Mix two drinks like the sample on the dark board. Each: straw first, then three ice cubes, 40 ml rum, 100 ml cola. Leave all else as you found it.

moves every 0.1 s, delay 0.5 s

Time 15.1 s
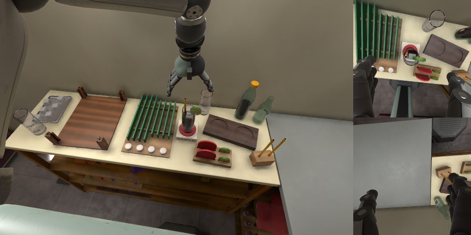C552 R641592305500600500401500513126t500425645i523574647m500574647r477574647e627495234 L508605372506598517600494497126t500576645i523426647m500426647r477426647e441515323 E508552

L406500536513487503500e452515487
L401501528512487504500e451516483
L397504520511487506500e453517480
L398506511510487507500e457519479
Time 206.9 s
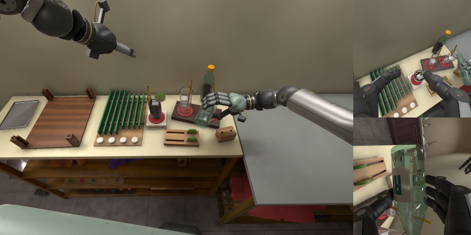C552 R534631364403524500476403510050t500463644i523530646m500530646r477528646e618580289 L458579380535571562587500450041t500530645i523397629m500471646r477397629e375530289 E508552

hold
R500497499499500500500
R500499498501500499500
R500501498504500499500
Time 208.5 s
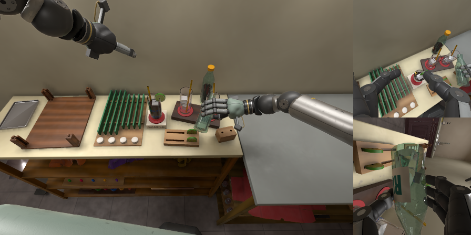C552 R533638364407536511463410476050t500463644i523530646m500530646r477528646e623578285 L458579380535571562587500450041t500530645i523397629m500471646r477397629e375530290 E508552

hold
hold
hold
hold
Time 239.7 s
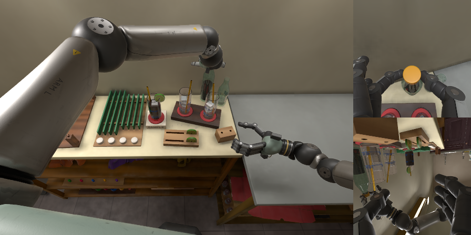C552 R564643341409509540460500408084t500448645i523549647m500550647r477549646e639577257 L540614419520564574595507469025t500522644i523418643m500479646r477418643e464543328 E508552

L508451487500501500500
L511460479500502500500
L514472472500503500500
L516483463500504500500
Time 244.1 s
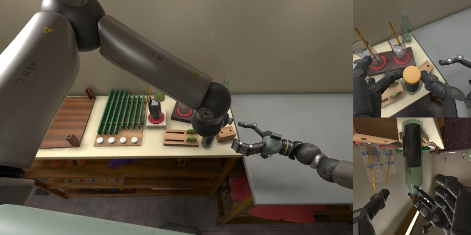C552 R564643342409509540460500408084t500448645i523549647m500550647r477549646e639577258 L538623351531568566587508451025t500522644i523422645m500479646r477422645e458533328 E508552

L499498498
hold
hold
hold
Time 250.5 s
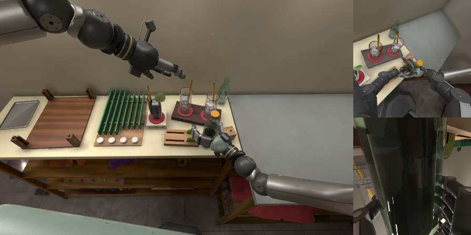C552 R531653359439500579421500439078t500451645i523547647m500547647r477547646e620603269 L499584357571567523562457434051t500535645i523398629m500467647r477398629e383534302 E508552

Lt500507498
hold
Rt500504500i500496500m500497500r500496500 Lt500499499i500504500m500503499r500504500
Rt500506500i500495500m500495500r500495500 Lt500494499i500508500m500507499r500508500
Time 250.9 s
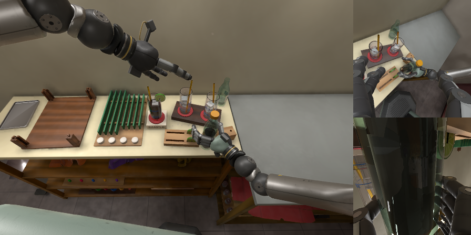C552 R531653359439500579421500439078t500451645i523547647m500547647r477547646e620603269 L499584357571567523562457434117t500566648i523422645m500431648r477422645e383534302 E508552

Rt500505500i500495500r500495500 Lt500490499i500510500m500510499r500510500
Ri500495500m500495500r500495500 Lt500490499i500511500m500510500r500511500
Rt500504500i500495500m500495500r500495500 Lt500490500i500511500m500510500r500511500
Rt500504500i500495500m500495500r500495500 Lt500492500i500511500m500511500r500511500
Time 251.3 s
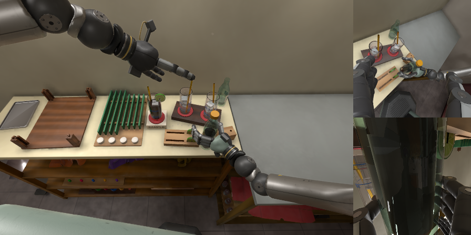C552 R531653359439500579421500439078t500451645i523547647m500547647r477547646e620603269 L499584357571567523562457434126t500575645i523426646m500426647r477426646e383534302 E508552

Rt500505500i500495500m500495500r500495500 Lt500493500i500511500m500512500r500511500
Rt500505500i500495500m500495500r500495500 Lt500494500i500512500m500512500r500512500
Rt500505500i500495500m500495500r500495500 Lt500494500i500512500m500512500r500512500
Rt500505500i500495500m500495500r500495500 Lt500493500i500512500m500512500r500512500
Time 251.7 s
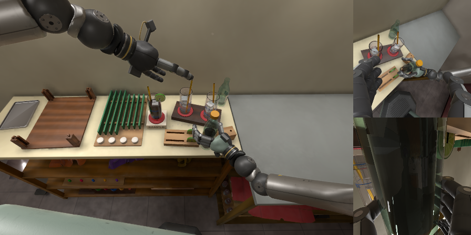C552 R531653359439500579421500439068t500456645i523541647m500542647r477541646e620603269 L499584357571567523562457434110t500565645i523438647m500437647r477438647e383534302 E508552

Rt500505500i500495500m500495500r500495500 Lt500492499i500512500m500512500r500512500
Rt500505500i500495500m500495500r500495500 Lt500490499i500511500m500511500r500511500
Rt500505500i500495500m500495500r500495500 Lt500490500i500505500m500505500r500505500
Rt500505500i500495500m500495500r500495500 Lt500489500i500504500m500504500r500504500
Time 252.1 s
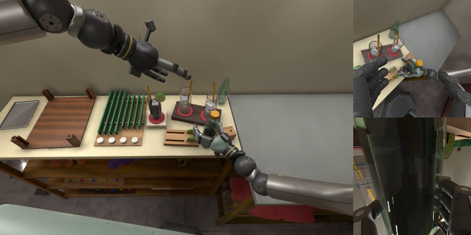C552 R531653359439500579421500439058t500460645i523536647m500536647r477536646e620603269 L499584357571567523562457434089t500557645i523451647m500451647r477451647e383534302 E508552

Rt500505500i500495500m500495500r500495500 Lt500489500
Rt500505500i500495500m500495500r500495500 Lt500490500m500502500
Rt500505500i500495500m500495500r500495500 Lt500493499i500505499m500506499r500505499
Rt500505500i500495500m500495500r500495500 Lt500499500i500501500m500501500r500501500
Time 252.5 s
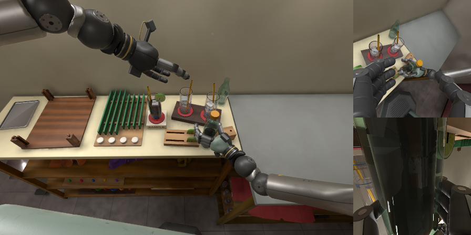C552 R531653359439500579421500439048t500465645i523531647m500531647r477531647e620603269 L499584357571567523562457434067t500549645i523464647m500464647r477464647e383534302 E508552

Rt500505500i500495500m500495500r500495500 Lt500498500
Rt500505500i500495500m500495500r500495500 Lt500498500
Rt500505500i500495500m500495500r500495500
Rt500505500i500495500m500495500r500495500
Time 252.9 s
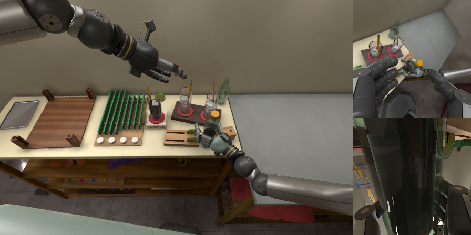C552 R531653359439500579421500439037t500470645i523525647m500525647r477525647e620603269 L499584357571567523562457434054t500538645i523466647m500466647r477466647e383534302 E508552

Rt500505500i500495500m500495500r500495500
Rt500505500i500495500m500495500r500495500
Rt500505500i500495500m500495500r500495500
Rt500505500i500495500m500495500r500495500
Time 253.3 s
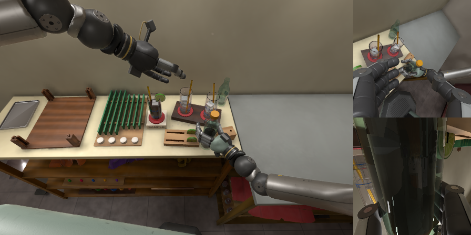C552 R531653359439500579421500439026t500476645i523519647m500520647r477520647e620603269 L499584357571567523562457434050t500536645i523468647m500467647r477468647e383534302 E508552

Rt500505500i500495500m500494500r500495500
Rt500505500i500495500m500494500r500495500
Rt500505500i500495500m500494500r500495500
Rt500503500i500499500m500499500r500495500
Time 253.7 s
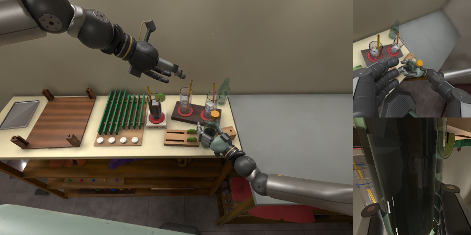C552 R531653359439500579421500439016t500481645i523514647m500514647r477514647e620603269 L499584357571567523562457434050t500535645i523468647m500467647r477468647e383534302 E508552

Rt500511495i500495497m500494497r500495497
Rt500522488i500489494m500488494r500490494
Rt500530481i500484492m500483491r500486492
Rt500526484i500487494
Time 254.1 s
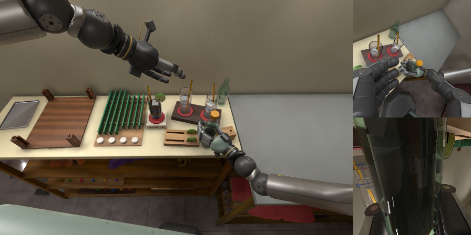C552 R531653359439500579421500439005t500486645i523509647m500509647r477509647e620603269 L499584357571567523562457434050t500535645i523468647m500467647r477468647e383534302 E508552

Ri500491496m500484492r500492497
Rt500523487i500494498r500495499
R500493499
R500482499 L500498498
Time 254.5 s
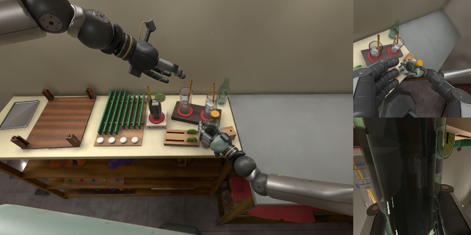C552 R531653359439500579421500439000t500492642i523504644m500505645r477503644e620603269 L499584357571567523562457434050t500535645i523468647m500467647r477468647e383534302 E508552

R500468500502501499500
R500459500503502495500e514479503 L500498498
R499453504505505489500i500494498m500483491r500493497e513477506
R497449510509509482500e507480510
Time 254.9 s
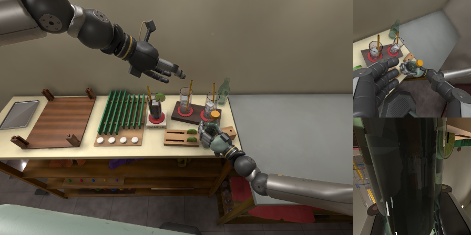C552 R531652359439501579421500439000t500493641i523501642m500505645r477501643e620603269 L499584357571567523562457434050t500535645i523468647m500467647r477468647e383534302 E508552

R495453517513513477500e498488515
R494461523515514473500e487497521 L500499499
R494468526515515472500r500495498e480503524
R494469529515515472500e473505528
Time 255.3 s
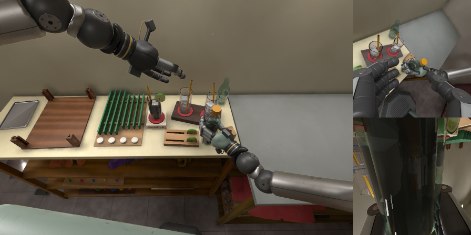C552 R531639360441500581419506441000t500493641i523501643m500505645r477501643e626595269 L499583357571567523562457434050t500535645i523468647m500467647r477468647e382534301 E508552

R494472526513513476500e474504526
R495476520509510482500e479501520
R498482512506506489500e487499513
R500490504
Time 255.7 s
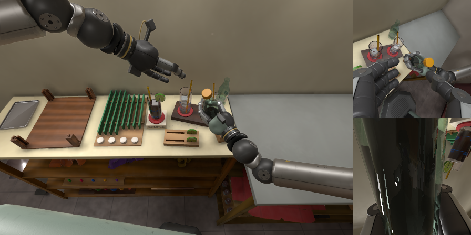C552 R529621368458500591419545462000t500493641i523501643m500505645r477500642e622593277 L499583357571567523562457434050t500535645i523468647m500467647r477468647e383534302 E508552

R501497499500501499500m500482490r500495499
hold
hold
hold
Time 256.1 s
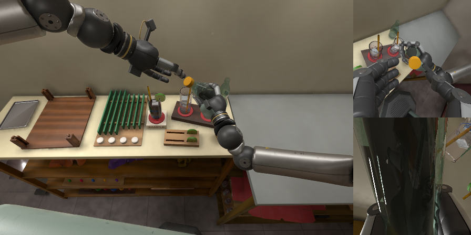C552 R527610379474494596433573487000t500493641i523501643m500505645r477501642e614594285 L499583357571567523561457434050t500535645i523468647m500467647r477468647e383534301 E508552

R500498499499500499500
L501500498
R500498498 L502500498
hold
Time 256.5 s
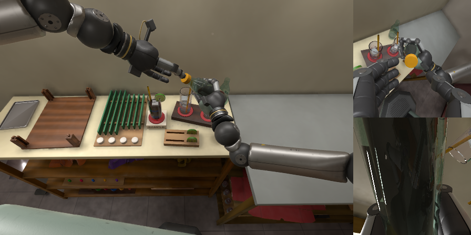C552 R527609380475493597434574488000t500493641i523501643m500505645r477501643e613594285 L499583357571567523562457434050t500535645i523468647m500467647r477468647e383534301 E508552

hold
Ri500494499m500481490r500493498
L500499498501501500500
L503502499505505502500
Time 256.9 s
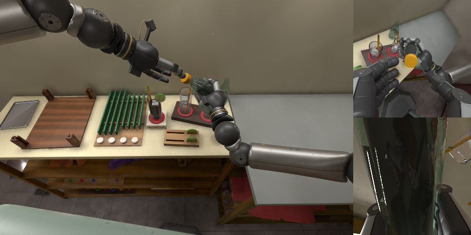C552 R527609380475494597434574488000t500493641i523501643m500505645r477502643e613594285 L499584357571567523561457434050t500535645i523468647m500467647r477468647e383534301 E508552

L506505501510509504500
Rt500522487i500491497r500493497 L508507502514512504500
L508508502515513504500
L509509502511510504500
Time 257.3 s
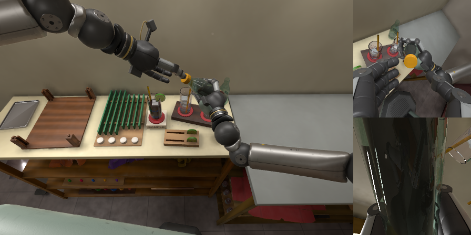C552 R527609380475494597434574488000t500493641i523502643m500505645r477502644e613594285 L499584357571567523561457434050t500535645i523468647m500467647r477468647e383534301 E508552

L511509502507506502500
L512510502
L511510501501501500500
L507505500
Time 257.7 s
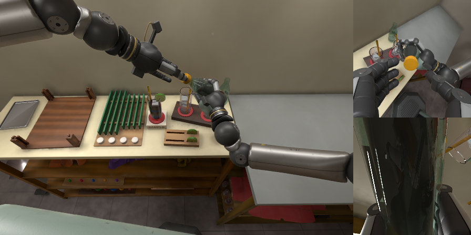C552 R527609380475494597434574488000t500493641i523503644m500505645r477501644e613594285 L502586358571567523553472420050t500535645i523468647m500467647r477468647e385534304 E508552

Ri500492496m500481489r500495498
L500499498
hold
Lt500499500i500502500m500502500r500502500
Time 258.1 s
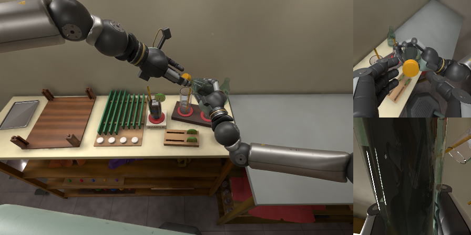C552 R527609380475494597434574488000t500493641i523502644m500505645r477501643e613594285 L506591360571567523547480414050t500535645i523468647m500467647r477468647e389535308 E508552

Ri500494499m500480489 Lt500495500i500505500m500505500r500505500
hold
Li500505500m500505500r500505500
Lt500495500i500505500m500505500r500505500
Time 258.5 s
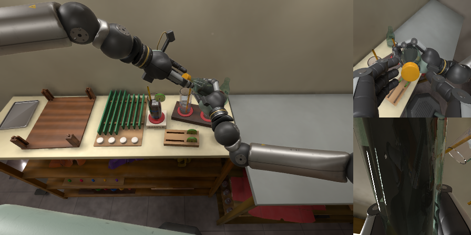C552 R527609379475494597434574488000t500493641i523501643m500505645r477501643e613594285 L507592360571567523546481414050t500535645i523468647m500467647r477468647e389535308 E508552

Ri500491496r500495499 Lt500495500i500505500m500505500r500505500
Li500505500m500505500r500505500
Lt500495500i500505500m500505500r500505500
Ri500493497m500480488r500494498 Lt500495500i500505500m500499500r500505500
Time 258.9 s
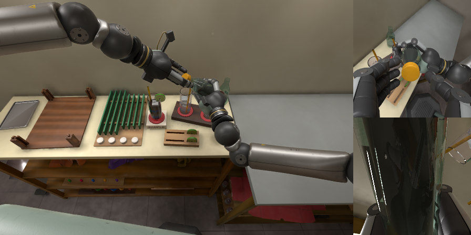C552 R527609380475494597434574488000t500493641i523503644m500505645r477501643e613594285 L507592360571567523546481414043t500532645i523471647m500471647r477471647e389535308 E508552

Li500505500m500499500r500505500
Lt500496500i500505500r500505500
Lt500496500i500505500r500505500
R500498499 Lt500496500i500505500r500505500
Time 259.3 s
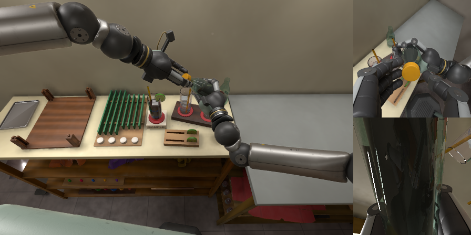C552 R527609379475494597434574488000t500493641i523502643m500505645r477502644e613594285 L507592360571567523546481414034t500527645i523477647m500476647r477477647e389535308 E508552

Ri500494498 Lt500501500i500501500r500505500
Lt500501500r500505500
Lr500505500
Lr500505500
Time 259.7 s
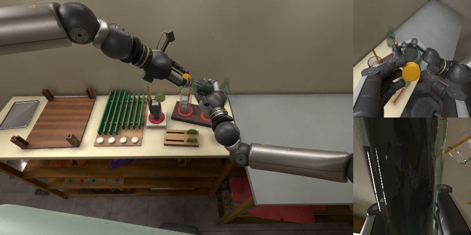C552 R527609379475494597434574488000t500493641i523501643m500504645r477502644e613594285 L507592360571567523546481414030t500522645i523483647m500475647r477483647e389535308 E508552

Lr500505500
Lr500505500
Lt500495499i500503499m500503499r500502499
Lt500486495i500508497m500508498r500505497
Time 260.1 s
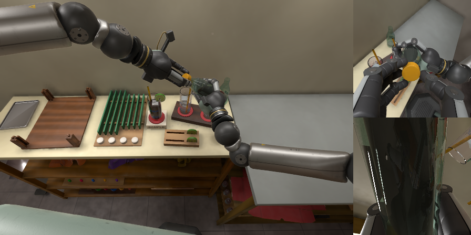C552 R527609380475494597434574488000t500493641i523502643m500504645r477502644e613594285 L507592360571567523546481414030t500523645i523483647m500475647r477488647e389535308 E508552

Lt500483493i500510496m500510497r500506496
L500499498499499500500t500483493i500511496m500510497r500506497
Ri500495499m500479487r500493497 L500499498493493498500t500482492i500513495m500513496r500506497
L501498498485485495500t500479491i500515495m500515496r500505498
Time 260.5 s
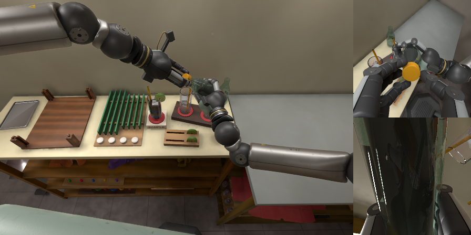C552 R527609380475493597434574488000t500493641i523502643m500504645r477502644e613594285 L507592360571567523546481414030t500523645i523483647m500475647r477493647e389535308 E508552

L501497498475477492500m500515495r500504498e502501502
L502497498468470490500t500476489i500516494m500518495r500504498
Ri500493497r500495498 L502497498465467489500t500475487i500517493m500519494r500504498
L502497498463466489500
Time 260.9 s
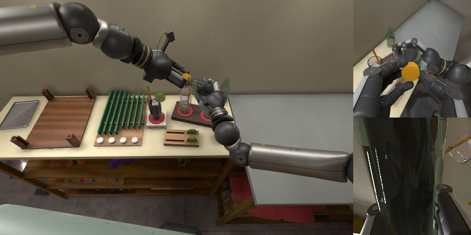C552 R527609380475494597434574488000t500493641i523502643m500504645r477502644e613594285 L507592360571567523548479415025t500519644i523484646m500475647r477499643e389535308 E508552

L501497499464467489500t500474486i500518492m500520493
L501497500464466489500t500472485i500520492m500522493r500503499
L500497500464466489500r500502499
Rt500522488i500494499 L500497500464466489500t500473485e501504502
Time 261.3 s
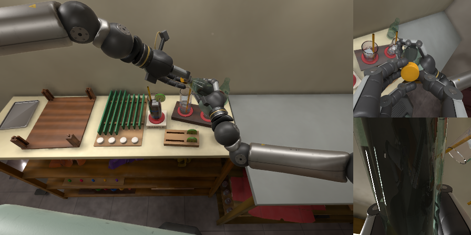C552 R527610380475494597434574488000t500493641i523503644m500504644r477501643e613594285 L508591360570567523568445453024t500517644i523484647m500475647r477504641e390537309 E508552

L500497500464466488500m500522492
L500497501464466488500
L500498501464466488500
Ri500492497 L499499500464467489500
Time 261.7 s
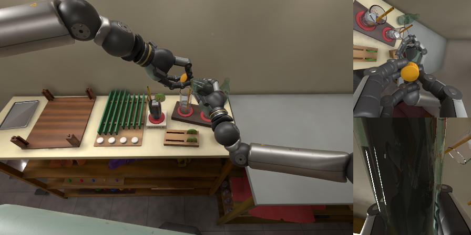C552 R527610380475494597434574488000t500493641i523502643m500504644r477502643e613594285 L509590360570568523563426524024t500517643i523484646m500475647r477507640e390540310 E508552

L499499500464467489500
L499499501464466489500e501506502
L498499500464465489500
L498499500465466489500
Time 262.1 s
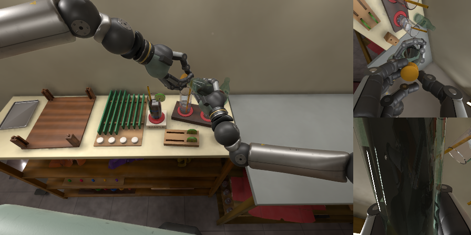C552 R527609380475493597434574488000t500493642i523503645m500504644r477502643e613594285 L508590361571567522523449583024t500517643i523484647m500475647r477508639e391542311 E508552

L498500499465466488500
L498500499464466488500
L498500499464466489500e501506501
L498500498464466489500
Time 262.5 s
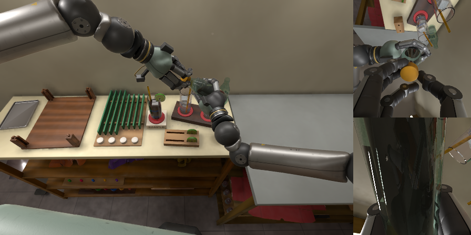C552 R527609380475493597434574488000t500493642i523503644m500504644r477502643e613594285 L508590362571567522471499596024t500516643i523484647m500475647r477508639e391545311 E508552

Ri500492497m500478487r500496500 L498500497464466489500
L498500497464466489500
L498500497464466489500t500474487i500520491m500523492e500505501
Rt500522488r500493498 L499500497464466489500
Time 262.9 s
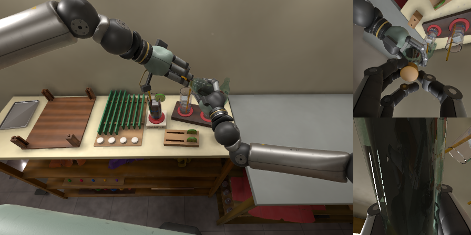C552 R527609380475494597434574488000t500493642i523503644m500504644r477501643e613594285 L507591363571567522435550557024t500516643i523484647m500475647r477508639e390549311 E508552

L499500496464466489500
L499500496465466489500
L500499496465467489500
L501499495466468489500
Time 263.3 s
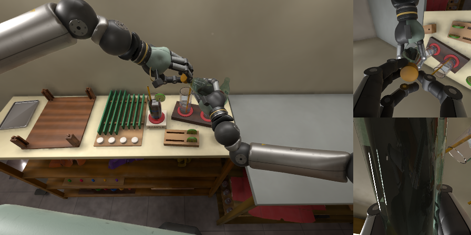C552 R527609380475494597434574488000t500493642i523503644m500504644r477503644e613594285 L506591362571567523434574487024t500516643i523484647m500475647r477508639e390552311 E508552

L501499496471473491500e502504501
L500499497479481494500e502499502
L499498497489490497500
L498497498496496499500
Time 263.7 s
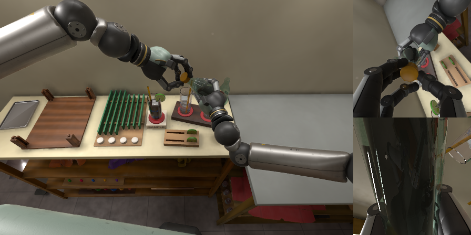C552 R527610380475494597434574488000t500493642i523502644m500504644r477502645e613594285 L506592361571567524470559425024t500516643i523484647m500475647r477508639e390555310 E508552

L498495498
Rr500493496
L499498498
hold
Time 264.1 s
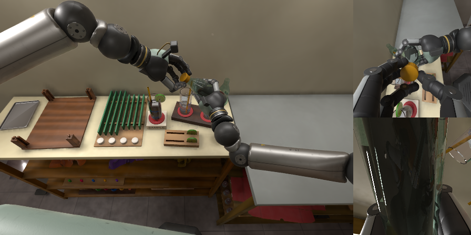C552 R527609380475494597434574488000t500493642i523502644m500504644r477502645e613594285 L506591360571567523506527404024t500516643i523484647m500475647r477508639e390556311 E508552

Rm500478486r500495498
hold
Rr500496500 L499498498
L493492496
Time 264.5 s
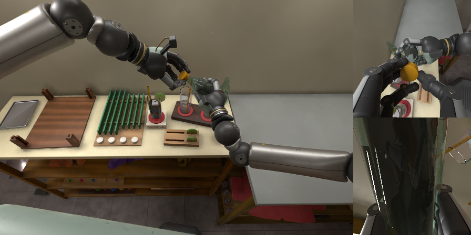C552 R527609380475494597434574488000t500493642i523502644m500504644r477502644e613594285 L505590360570567523508525404024t500516643i523484647m500475647r477508639e389555310 E508552

L486486494
Rt500521488r500493497 L482484494
R499499497499499500500 L481486498t500475488i500521491m500524491
R497503496494498503500 L478490509
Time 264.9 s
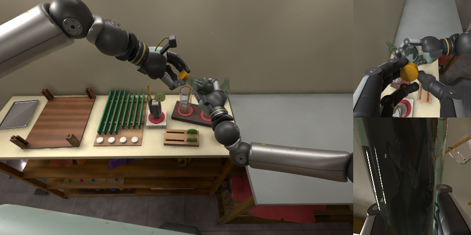C552 R527609380475494597434574488000t500493642i523502644m500504644r477501643e613594285 L505590360570567523508525404024t500516643i523484647m500475647r477508639e389555310 E508552

R494507494488496506500 L475496521
R492509492482493510500 L471501533
R490510491478492513500r500495498e518478495 L467505541
R491510491476491514500e518475496 L467507542
